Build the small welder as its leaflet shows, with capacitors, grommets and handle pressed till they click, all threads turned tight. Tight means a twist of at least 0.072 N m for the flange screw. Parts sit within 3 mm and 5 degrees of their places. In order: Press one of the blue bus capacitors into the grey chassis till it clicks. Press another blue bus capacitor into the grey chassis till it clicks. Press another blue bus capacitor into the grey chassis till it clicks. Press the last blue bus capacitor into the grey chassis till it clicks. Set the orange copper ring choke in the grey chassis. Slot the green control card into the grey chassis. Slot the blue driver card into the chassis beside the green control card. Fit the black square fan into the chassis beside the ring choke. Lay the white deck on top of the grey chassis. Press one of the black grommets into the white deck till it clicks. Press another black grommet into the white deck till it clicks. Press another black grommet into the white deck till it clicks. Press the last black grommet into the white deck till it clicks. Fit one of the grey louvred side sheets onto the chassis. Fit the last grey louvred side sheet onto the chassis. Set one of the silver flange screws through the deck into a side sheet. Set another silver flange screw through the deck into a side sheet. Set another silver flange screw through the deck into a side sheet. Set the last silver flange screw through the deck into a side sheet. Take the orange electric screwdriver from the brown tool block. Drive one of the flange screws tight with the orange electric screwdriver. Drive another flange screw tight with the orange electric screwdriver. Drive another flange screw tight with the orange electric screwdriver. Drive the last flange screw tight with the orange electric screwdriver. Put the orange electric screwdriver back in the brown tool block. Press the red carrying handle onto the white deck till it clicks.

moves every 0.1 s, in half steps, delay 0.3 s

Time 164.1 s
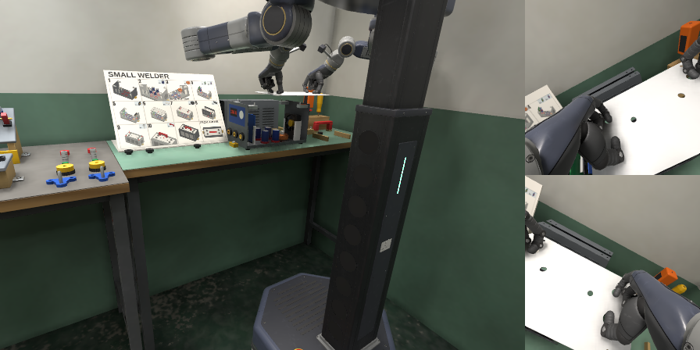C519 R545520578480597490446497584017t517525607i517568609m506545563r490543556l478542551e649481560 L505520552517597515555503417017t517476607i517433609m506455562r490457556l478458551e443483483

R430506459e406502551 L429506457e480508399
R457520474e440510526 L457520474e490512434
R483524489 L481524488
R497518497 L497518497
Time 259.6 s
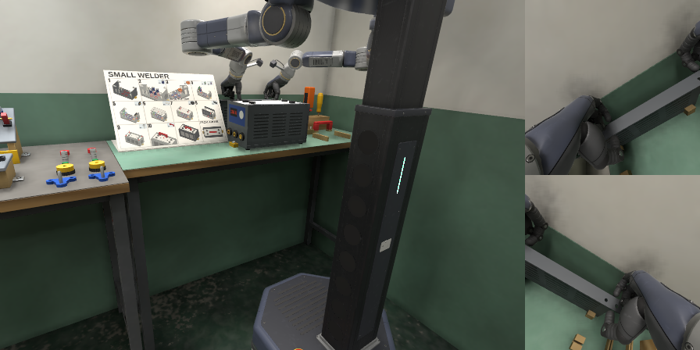C519 R507533617485599496445495584014t517527606i517567608m506543574r490540566l479539560e607481580 L467533590508599512554505416013t517473606i517433607m506456574r490459566l478461559e446478489

Rt500505497i501493496m500500498r500500498l500500498 Lt501495497i501507497m500500498r500500498l501499499
Rt501511495i502488494m500500497r500500497 Lt501488495i502511494m500500497r500500497l501499497
Rt501513495i502487494m500500497l501500497 Lt501487494i502512494m500500497
Rt502513495i503486493m500500497r500500497 Lt502486494i503514493m500500497r500500497
Ri503485492m500500497r500500497l501500498 Lt502486494m500500497r500500497l500500498
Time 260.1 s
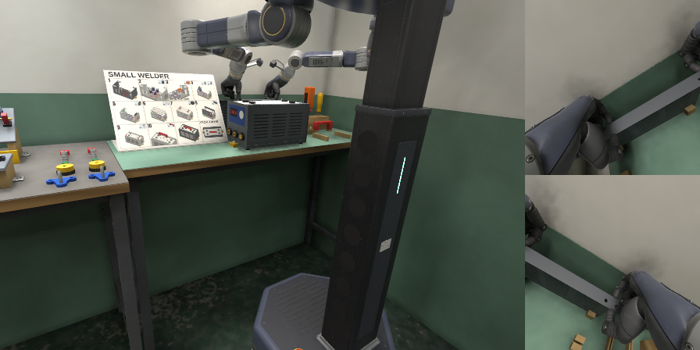C519 R507533617485599496445495584010t517529606i518564607m506543573r490540565l479539559e607481580 L467533590508599512554505416009t517471606i518437607m506456573r490459565l479461559e446478489

Ri503484492m500500497l500500498 Li503515493m500500497l500500498
R499496497498500499500t501512496m500500497r500500497l500500498 L501496498t501486494m500500497r500500497l500500498
R498490499 L500490500498500499500m500500497r500500497l500499498
R497482501498500499500i503484490m500500497r500501497l500501498 L499482502497500497500
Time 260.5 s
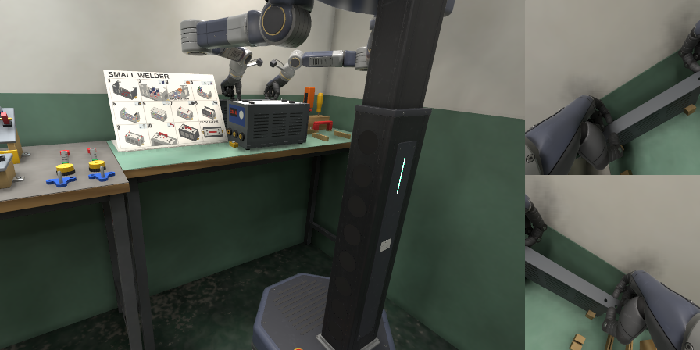C519 R507533617485599497445495584008t518531605i518564608m506544569r490540562l479540556e607480580 L466533590508599512554506416009t518470606i519436608m507456569r490459562l479460555e446478489

R499474502498500499500 L501472503497500497500i502514491m500500497r500499497l500499498e503480508
R498466499499500497500m500500497r500501498l500501498e488476504 L501464498
R500460496497500497500 L501458496496500499500
R502462490496500499500 L503460493497500497500m500499498r499499499l500499499
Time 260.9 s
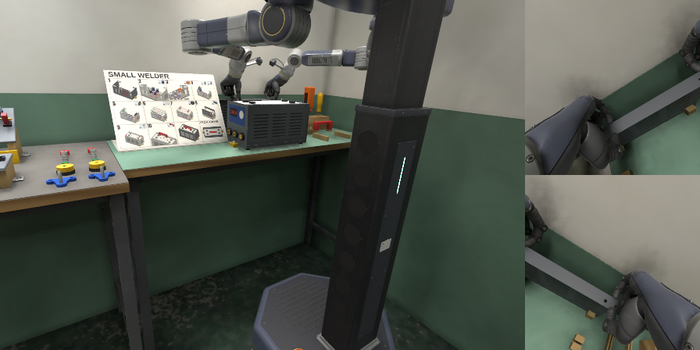C519 R507531617486599495445497584008t517531606i517564609m506544566r490540559l479540554e606479581 L466531591510599510554503416008t518470607i519437609m507456566r490460559l479459553e446476489

R506468485m500501499r500501499l500501499 L506468485
R509474478498500499500 L509474478499500497500
R512482470496500499500 L514482471496500499500
R514490465496500499500t502513494r499501499l500500499 L516490465496500499500
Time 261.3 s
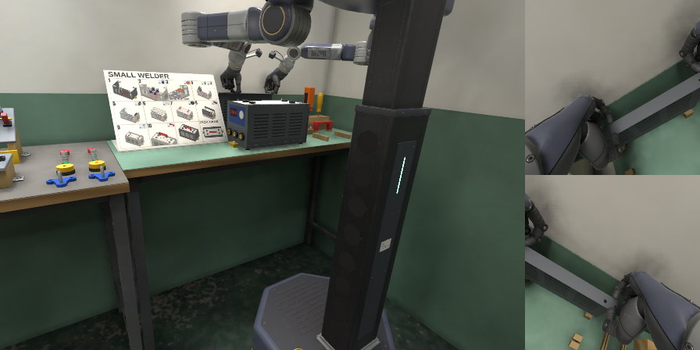C519 R507524616488599492445500584008t517531606i517563609m506544564r490541557l478541552e606474581 L466524590511599508554501416009t518470607i519437608m507455563r490458557l478458551e446471489

R517496462496502499500e509492499 L517494462497500497500
R518498460497502497500e512490498 L518498460497500497500
R518498460497500497500e512498498 L518498460495502496500
R514498465496500499500e512496498 L516498465
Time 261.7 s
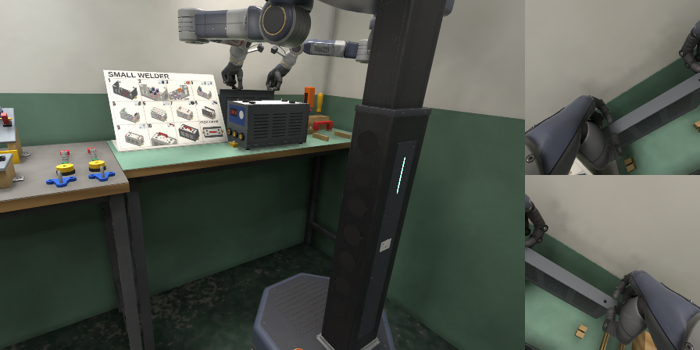C519 R510521610489599490445502584009t517531606i518563609m506545563r490542556l478542551e609472581 L469521584512599506554498416009t518470607i519437608m507455562r490458556l478458551e443470485

R512500470496500499500 L514498471496500499500
R509498478 L509498478
R506498485498500499500 L506498485
R504498491 L504498491
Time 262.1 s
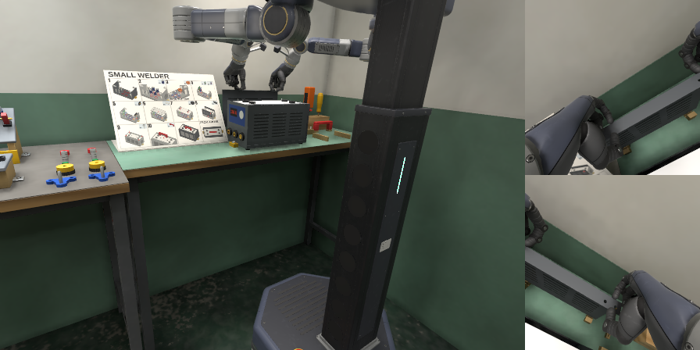C519 R514521602491599488446506584009t517531606i518563609m506545563r489542556l478542551e612471580 L473521576514599503554495416009t518470607i519437608m507455562r490458556l478458551e442470482

hold
hold
hold
hold
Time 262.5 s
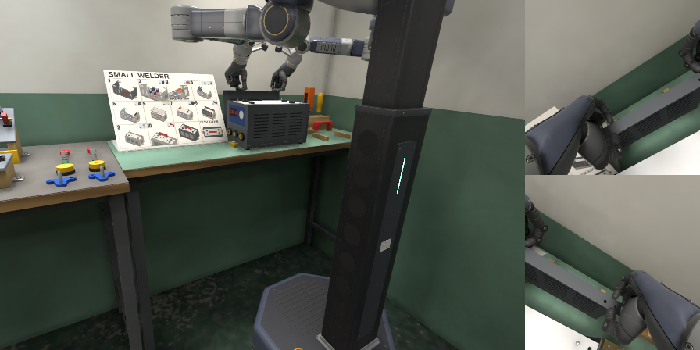C519 R515521600492599487445507584009t517531606i518563608m506545563r489542556l478542551e613471580 L474521573514599502554494416009t518470607i519437608m507455562r490458556l478458551e441470481

hold
hold
L501496498501500498500
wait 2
R504496491501500503500 L504498491502500501500
R506496485505500504500 L508498486505500504500
R508496480507502505500 L510496480507500505500e496492490
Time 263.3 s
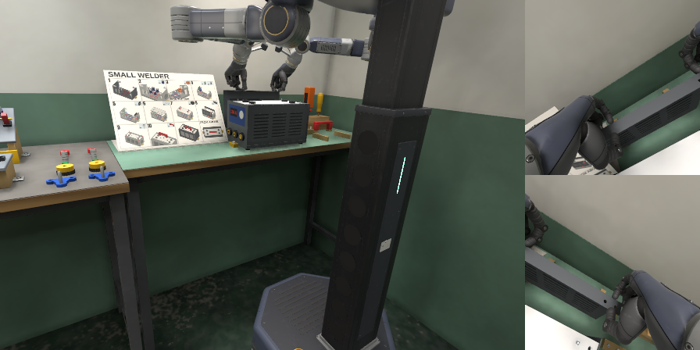C519 R515521600492599487445507584009t517531606i518563608m506545563r489542556l478542551e613471580 L474521573515599502554494416009t518470607i519437608m507455562r490458556l478458551e441470481

R510498474509502506500 L510496476509500506500
R512500466510500506500 L512498470511500504500
R513500462510500506500 L513500467511502504500
R512502466509502506500e514502497 L513502468509502506500e494506487
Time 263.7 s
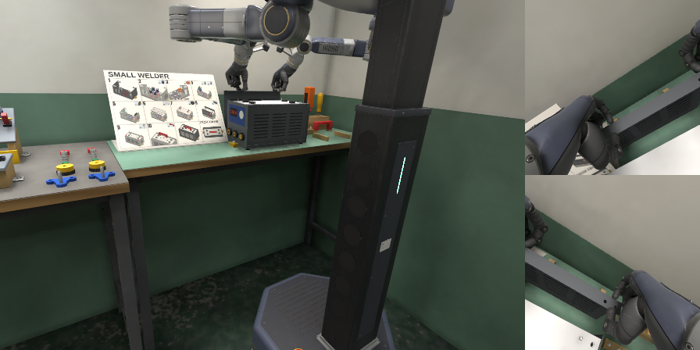C519 R516521597489599490446502584009t517531606i518563608m506545563r489542556l478542551e616472579 L475521571512599506554498416009t518470607i519437608m507455562r490458556l478458551e440469478

R513504468507504505500e510502497 L511504472507502505500e493502484
R510506474e507502499 L509506478504504501500t503486494r500499499
R509506478502502501500e498504499 L507506481
R507506483500504500500 L507506488500502500500
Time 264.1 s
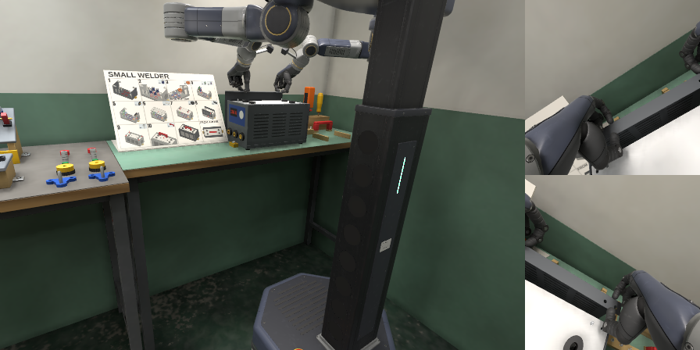C519 R518522590485599498447494584009t517531606i518563608m506545563r489542556l478542551e620473578 L477522564508599513553507416009t518470607i519437608m507455562r490458556l478458551e438470473

R505506487498502499500 L506506491498502499500
R504506489496502499500 L505504493
R504504491 L504502495499502497500
R502502494 L501502496
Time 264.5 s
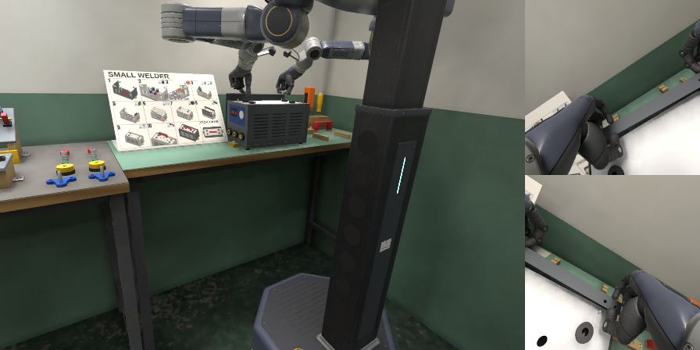C519 R520524586485599499449493586008t517531606i518563608m506545563r489542556l478542551e620474578 L479524561508599513551507414009t518470607i519437608m507455562r490457556l478458551e437471471

R501500496
R501500496
hold
hold
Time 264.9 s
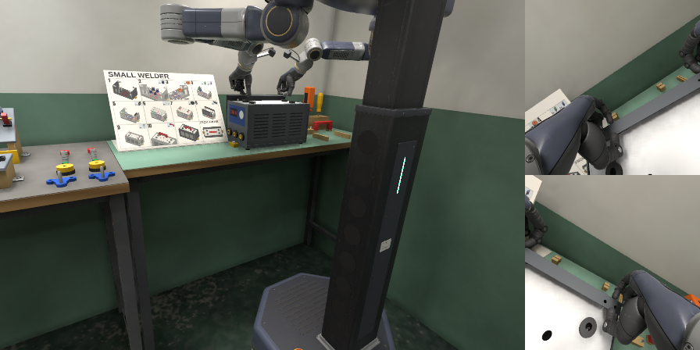C519 R521525585485599498449494586008t517531606i518563608m506545563r489542556l478542551e620474578 L479525561509599512550506414009t518470607i519437608m507455562r490457556l478458551e437472470

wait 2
R501498498 L503498499
R503498499500500500500 L504500500
R504500501 L506500500
R506500502 L508500501
R506500500 L509500499500498500500
